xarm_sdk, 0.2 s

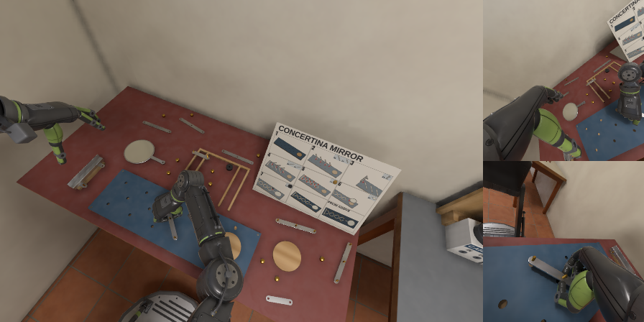R 456 85 31, -2 0 -100, -71 70 1, 6, tips 17 29 106, 19 57 108, 6 44 66, -10 41 59, -21 40 54. L 457 253 384, 0 0 -100, -100 0 0, 96, tips 15 12 123, 21 -106 124, 4 -106 125, -13 -107 122, -28 -104 102. Base. Camera 303 -219 838, 52 18 -84, 42 -91 6
right.set_servo_cartesian([455.8, 85.1, 30.8, 179.2, -0.8, -134.5])
right.set_gripper_position(53)
right.move_thumb(17.1, 29.4, 106.3)
right.move_index(18.6, 56.6, 107.7)
right.move_middle(6.4, 44.3, 66.4)
right.move_ring(-10.3, 41.0, 59.3)
right.move_little(-21.5, 40.0, 54.2)
left.set_servo_cartesian([457.4, 252.6, 383.7, 179.9, -0.1, -89.9])
left.set_gripper_position(850)
left.move_thumb(15.1, 12.0, 123.1)
left.move_index(21.1, -105.6, 124.2)
left.move_middle(4.0, -106.2, 125.3)
left.move_ring(-12.5, -106.9, 121.5)
left.move_little(-28.1, -104.4, 102.2)
base.move(0.0, 0.0, 0.0)

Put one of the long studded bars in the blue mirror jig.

right.set_servo_cartesian([456.9, 86.7, 25.1, 179.4, -2.9, -135.0])
right.set_gripper_position(29)
right.move_thumb(17.0, 30.6, 105.4)
right.move_index(19.6, 53.9, 106.5)
right.move_middle(6.4, 44.3, 66.3)
right.move_ring(-10.5, 41.2, 58.9)
right.move_little(-20.7, 39.7, 54.7)
left.set_servo_cartesian([457.4, 252.7, 383.7, 179.9, -0.1, -89.9])
